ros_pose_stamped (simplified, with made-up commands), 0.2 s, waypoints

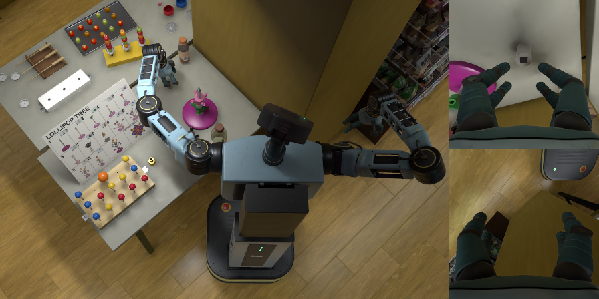R 276 -385 243, 0 0 -100, 0 100 0, 112, tips 19 -66 131, 19 66 131, -19 66 131, -19 -66 131. L 577 379 71, 6 -26 -96, 98 21 0, 42, tips 19 29 131, 19 -29 131, -19 -30 131, -19 29 131. Base. Camera -493 187 1897, 37 -2 -93, 1 -100 3
right_pose: {position: {x: 0.2761, y: -0.3851, z: 0.2426}, orientation: {x: 0.000, y: -1.000, z: -0.001, w: 0.001}}
right_gripper: {position: 0.1117}
right_thumb: {thumb_x: 0.0186, thumb_y: -0.0658, thumb_z: 0.1312}
right_index: {index_x: 0.0186, index_y: 0.0657, index_z: 0.1312}
right_middle: {middle_x: -0.0186, middle_y: 0.0657, middle_z: 0.1312}
right_ring: {ring_x: -0.0186, ring_y: -0.0657, ring_z: 0.1312}
left_pose: {position: {x: 0.5773, y: 0.3789, z: 0.0713}, orientation: {x: 0.622, y: 0.772, z: -0.083, w: 0.103}}
left_gripper: {position: 0.0422}
left_thumb: {thumb_x: 0.0185, thumb_y: 0.0292, thumb_z: 0.1311}
left_index: {index_x: 0.0186, index_y: -0.0292, index_z: 0.1309}
left_middle: {middle_x: -0.0186, middle_y: -0.0296, middle_z: 0.1312}
left_ring: {ring_x: -0.0186, ring_y: 0.0295, ring_z: 0.1311}
base: {forward: 0.0000, left: 0.0000, turn_left: 0.000}

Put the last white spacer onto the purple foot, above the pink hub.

right_pose: {position: {x: 0.2756, y: -0.3848, z: 0.2429}, orientation: {x: 0.000, y: -1.000, z: -0.001, w: 0.001}}
left_pose: {position: {x: 0.5782, y: 0.3758, z: 0.0351}, orientation: {x: 0.622, y: 0.772, z: -0.082, w: 0.103}}
left_gripper: {position: 0.0188}
left_thumb: {thumb_x: 0.0185, thumb_y: 0.0166, thumb_z: 0.1311}
left_index: {index_x: 0.0186, index_y: -0.0168, index_z: 0.1309}
left_middle: {middle_x: -0.0186, middle_y: -0.0171, middle_z: 0.1312}
left_ring: {ring_x: -0.0186, ring_y: 0.0170, ring_z: 0.1312}
base: {forward: -0.0001, left: 0.0001, turn_left: 0.001}
